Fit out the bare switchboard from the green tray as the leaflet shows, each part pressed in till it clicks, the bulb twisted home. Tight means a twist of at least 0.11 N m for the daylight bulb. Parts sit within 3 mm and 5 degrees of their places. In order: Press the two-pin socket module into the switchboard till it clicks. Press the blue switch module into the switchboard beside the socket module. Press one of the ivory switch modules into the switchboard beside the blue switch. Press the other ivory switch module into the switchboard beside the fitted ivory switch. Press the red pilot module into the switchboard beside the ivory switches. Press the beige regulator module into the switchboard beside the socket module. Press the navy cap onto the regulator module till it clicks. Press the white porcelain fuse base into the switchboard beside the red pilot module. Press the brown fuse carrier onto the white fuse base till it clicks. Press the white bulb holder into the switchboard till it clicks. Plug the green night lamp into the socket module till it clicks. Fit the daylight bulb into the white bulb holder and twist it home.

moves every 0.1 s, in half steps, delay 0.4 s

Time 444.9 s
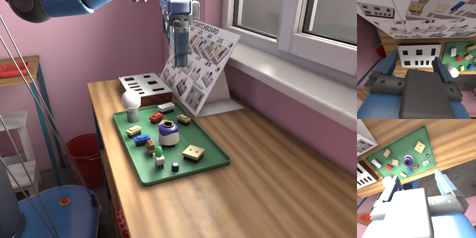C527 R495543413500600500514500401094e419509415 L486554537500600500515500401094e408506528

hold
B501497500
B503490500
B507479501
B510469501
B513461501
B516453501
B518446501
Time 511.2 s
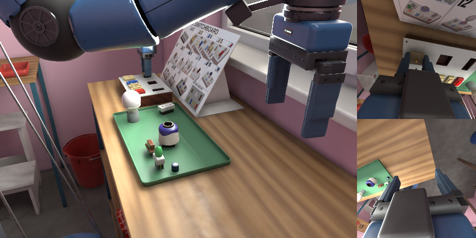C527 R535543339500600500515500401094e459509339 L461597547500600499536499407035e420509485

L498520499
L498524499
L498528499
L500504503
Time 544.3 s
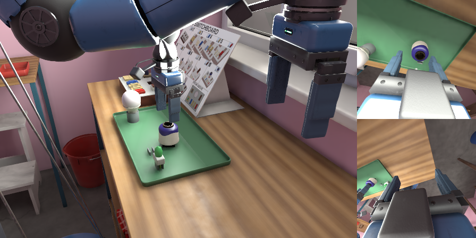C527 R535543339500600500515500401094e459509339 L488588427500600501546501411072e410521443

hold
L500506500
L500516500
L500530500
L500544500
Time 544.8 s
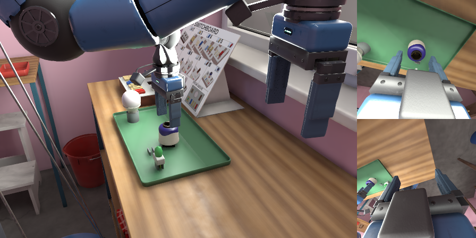C527 R535543339500600500515500401094e459509339 L488589426501600501547500411072e410521442

L500544500
L499532502
L500518500
L498508499
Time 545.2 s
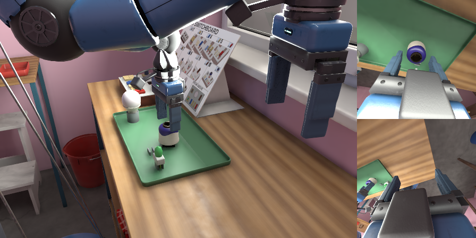C527 R535543339500600500515500401094e459509339 L488595426500600501546500411072e411521442

L498502499500500500460
L500502500500500500460
L500500500500500500460
hold
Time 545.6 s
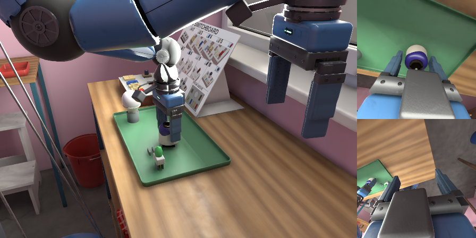C527 R535543339500600500515500401094e459509339 L488601426500600501547500411072e412520442

L500500500500500500460
L500500500500500500490
L500500500500500500490
L500500500500500500490
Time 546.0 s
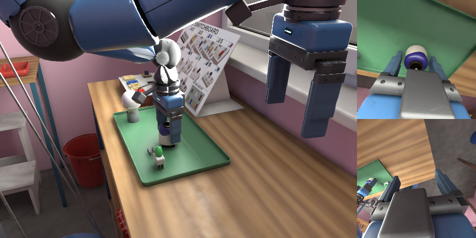C527 R535543339500600500515500401094e459509339 L488601426500600501547501411059e412520442

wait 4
L498488506500498500500
L497474518
L492466544500496500500
L486464572500492500500
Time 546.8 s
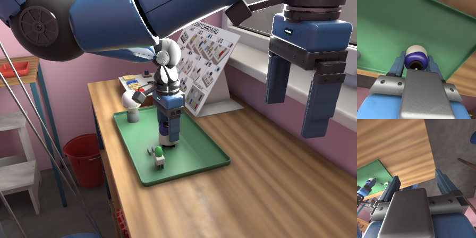C527 R535543339500600500515500401094e459509339 L488601426500600501547501411056e413520442

L483464592500490500500
L481466606502488501500
L480466610502488501500
L479468612502488501500
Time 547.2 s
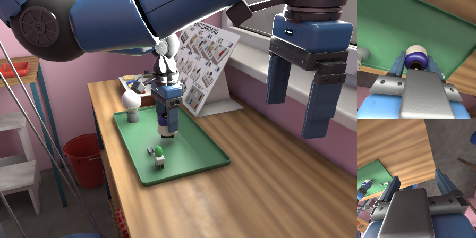C527 R535543339500600500515500401094e459509339 L486594435501600500550500413056e408521444

L479470612502488501500
L480470613502488501500
L480470613502488501500
L479472614500488500500
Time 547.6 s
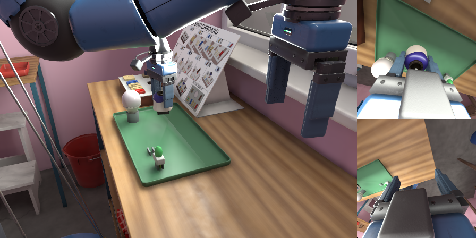C527 R535543339500600500515500401094e459509339 L481587459500600500557500418056e403522447

L479476614500488500500
L481480616502488501500
L481486616502488501500
L481494616503488500500
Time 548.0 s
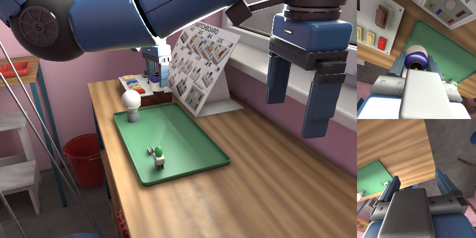C527 R535543339500600500515500401094e459509339 L477581484500600500565499424056e404522451

L480508610503488500500
L481522601502490501500
L488538576502492501500
L494548548
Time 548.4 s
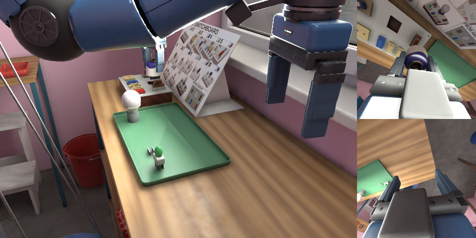C527 R535543339500600500515500401094e459509339 L472578510500600500571500430056e410520459

L496542525501498498500
L498528509
L500514500
hold
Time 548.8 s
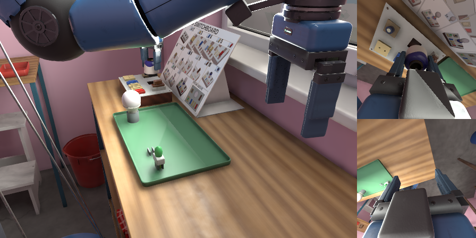C527 R535543339500600500515500401094e459509339 L469586527500600500575500434056e415517468

hold
hold
hold
L500502500502500501500
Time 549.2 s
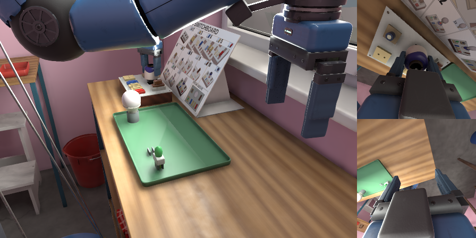C527 R535543339500600500515500401094e459509339 L468590528501600501576500435056e415517469

L501506498503500500500
L501508498
L500510500
L500510500
L500510500
L502514501
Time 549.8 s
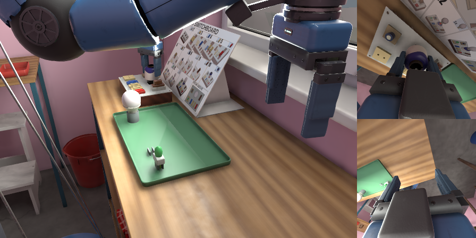C527 R535543339500600500515500401094e459509339 L469591528501600502576501435056e415517469

L502510501
L502510501
L502510501
L500510500
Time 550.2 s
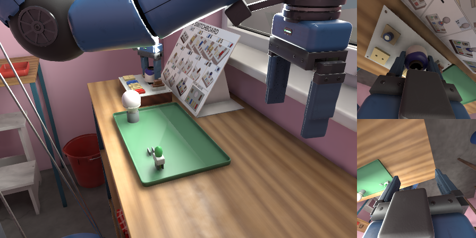C527 R535543339500600500515500401094e459509339 L469593528501600502576501435056e416517470

L500514500
L502520501
L502524501
L502502504
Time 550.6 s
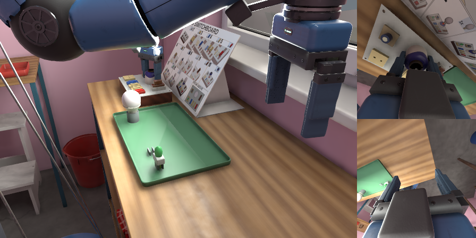C527 R535543339500600500515500401094e459509339 L469595528500600501576501435056e416516470

hold
L502502501
hold
hold
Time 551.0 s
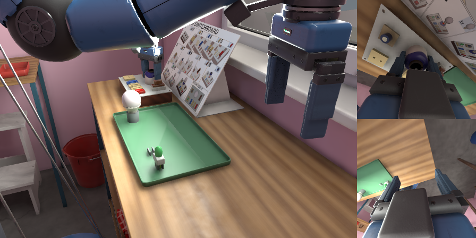C527 R534543338500600500515500401094e459509339 L469595528500600502576501435056e416516470

hold
L502498501
L502496501
hold
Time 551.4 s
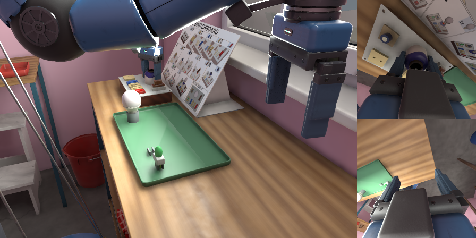C527 R535543339500600500515500401094e459509339 L469595528500600501576501435056e416516470

hold
L502496501500502500513
hold
hold
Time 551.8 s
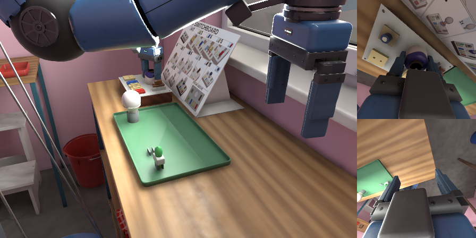C527 R535543339500600500515500401094e459509339 L469595528500600501576501435056e416516470

L498498499500500500500
L498496499
L498484499
L500468497500500500467
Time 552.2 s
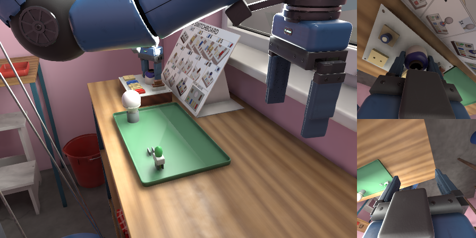C527 R535543339500600500515500401094e459509339 L469595528501600502576501434069e416516470

L501448486500496500500
L502436467500492500500
L506448432500484500500
L510470397497476500500
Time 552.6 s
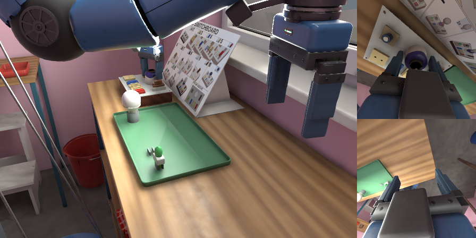C527 R535543339500600500515500401094e459509339 L469592528501600502576501435069e415517469

L509484382497472500500
L510490380500472500500
L510494380500472500500
L510498380497470500500
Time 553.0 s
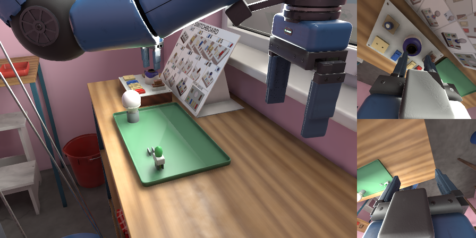C527 R535543339500600500515500401094e459509339 L470580517501600502581500442036e410520460

L512500381497470500500
L512500381498472499500
L510500380498472499500
L511502378497470500500
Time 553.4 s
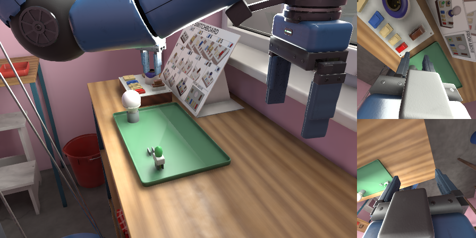C527 R535543339500600500515500401094e459509339 L473578490500600502592501461036e402522450

L511502378497470500500
L510504380498472499500
L510506380498472499500
L512508381497472500500
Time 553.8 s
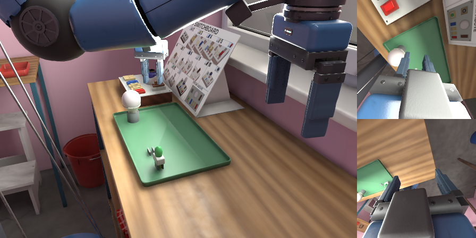C527 R535543339500600500515500401094e459509339 L475578464500600502598500482036e397522447

L512510381497472500500
L512512381498470499500
L511518383498472499500
L510524390497474500500
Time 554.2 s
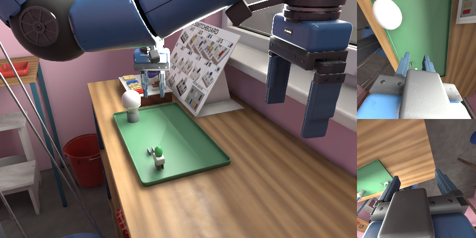C527 R535543339500600500515500401094e459509339 L478579438500600502600500504036e400522445

L507530410497478500500
L508532433498484499500
L506530459498490499500
L502526481
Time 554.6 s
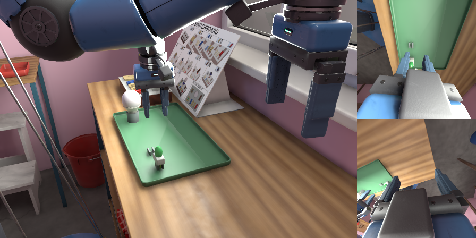C527 R535543339500600500515500401094e459509339 L481582412500600502597500525036e408521440

L498514493
hold
L500500500
hold
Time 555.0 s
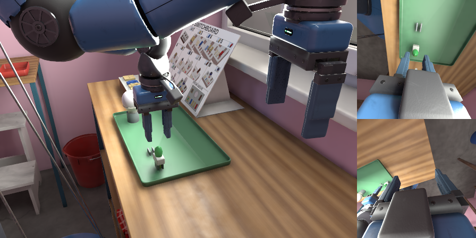C527 R535543339500600500515500401094e459509339 L482589400500600501594500535036e413520436

L500502500500498500500
L500514500
L500528500
L498542499498498499500
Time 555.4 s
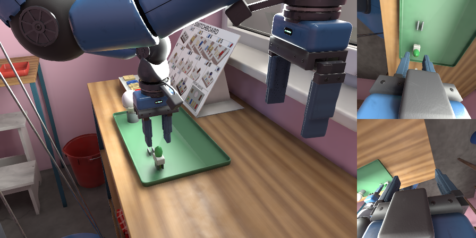C527 R535543339500600500515500401094e459509339 L482590399500600501594500535036e413520436

L500548497
L501540498
L500528500
L497516500500498500500
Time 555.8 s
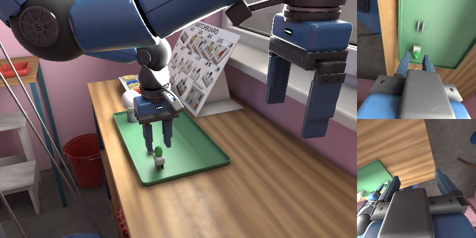C527 R535543339500600500515500401094e459509339 L482596399500600500593500536036e413520435

L498506499500498500464
L500500500
L500500500
hold
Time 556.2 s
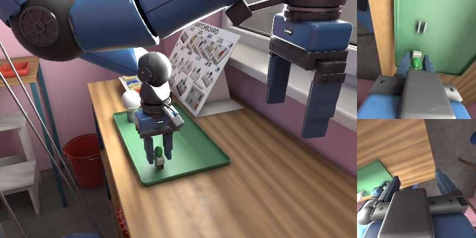C527 R535543339500600500515500401094e459509339 L482603399500600500593500537036e415519434

L500500500
hold
hold
hold
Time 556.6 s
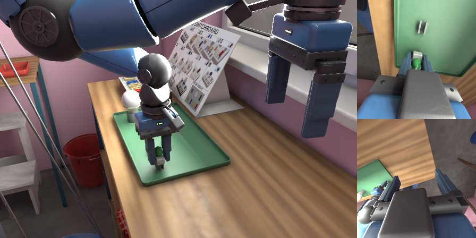C527 R535543339500600500515500401094e459509339 L482603399500600500593500537021e415519434

hold
L500484500
L499464502
L498440503
L495422514
L489418542
L479428574
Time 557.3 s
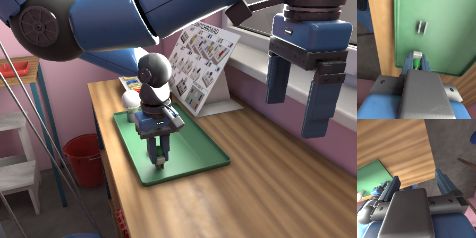C527 R535543339500600500515500401094e459509339 L482601399500600500593500537021e414519435

L474446598
L471462608
L469474612
L469482612502502501500
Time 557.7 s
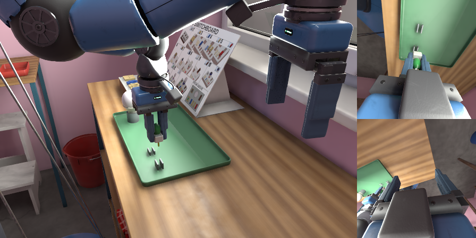C527 R535543339500600500515500401094e459509339 L480584405501600500593500537021e406521440

L470486613
L469490614
L469494614
L469496614
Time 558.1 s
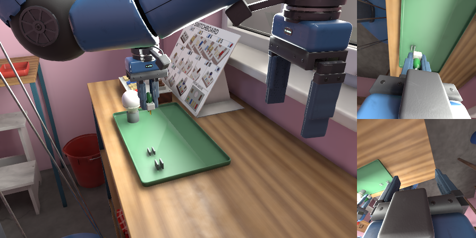C527 R535543339500600500515500401094e459509339 L474576429500600499593500537021e394522446

L468498616
L469500617
L468500616
L469502614
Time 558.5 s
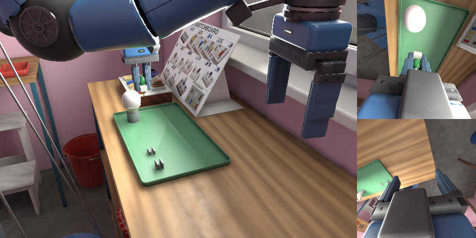C527 R535543339500600500515500401094e459509339 L467574454500600499593500537021e387522445

L471504616
L469506617
L468508616
L468510616
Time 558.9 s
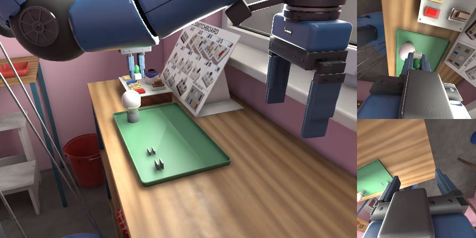C527 R535543339500600500515500401094e459509339 L460574479500600499593500537021e389522444

L469514614500502500500
L470520613
L470526610502500501500
L473532602
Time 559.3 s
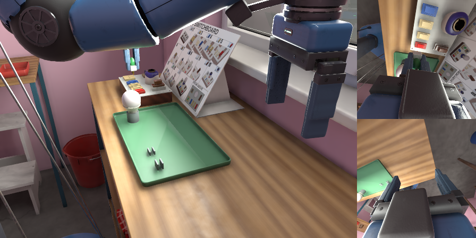C527 R535543339500600500515500401094e459509339 L453575504500600500593500537021e397522450

L477538580
L484542558
L490538533
L495528514
